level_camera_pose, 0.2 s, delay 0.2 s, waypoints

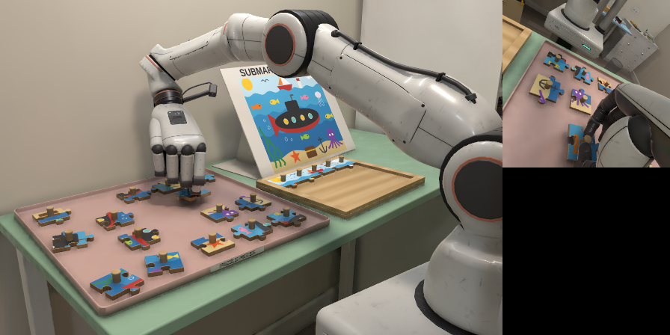R -133 350 936, 0 100 -1, 36 0 -93, 0, tips 25 50 154, 26 80 155, 9 62 97, -14 57 86, -30 57 78. Base. Camera 374, 0 30 95, 100 1 0
R467588484500600499536500407000t500500500i500500500m500500500r500500500l500500500 B500500500

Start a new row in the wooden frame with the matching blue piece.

R481578481500600500564500423000t500503499i500498500m500500495r499501495l500501497
